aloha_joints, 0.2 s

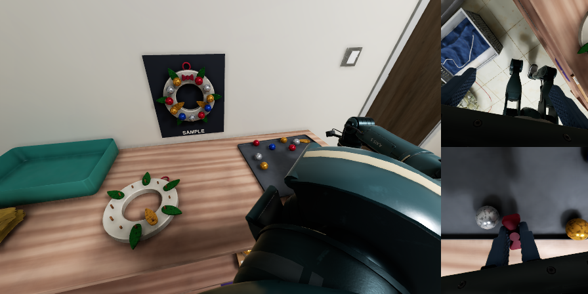R joints 108 130 -104 74 -101 87 -31, 36 -733 48, 0 0 -100, -39 -92 0, 16. L joints 140 49 -108 110 -53 99 -121, 362 206 346, 0 0 -100, 0 -100 0, 110. Torso joints 341. Base. Head -50 35. Camera 86 -68 506, 53 -63 -57, -77 -64 0
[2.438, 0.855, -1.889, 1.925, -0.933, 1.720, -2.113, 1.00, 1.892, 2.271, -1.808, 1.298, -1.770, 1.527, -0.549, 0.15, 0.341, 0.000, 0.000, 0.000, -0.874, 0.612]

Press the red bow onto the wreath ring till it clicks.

[2.436, 0.856, -1.890, 1.928, -0.935, 1.717, -2.113, 1.00, 1.867, 2.280, -1.720, 1.407, -1.771, 1.615, -0.520, 0.08, 0.342, 0.000, 0.000, 0.000, -0.874, 0.612]
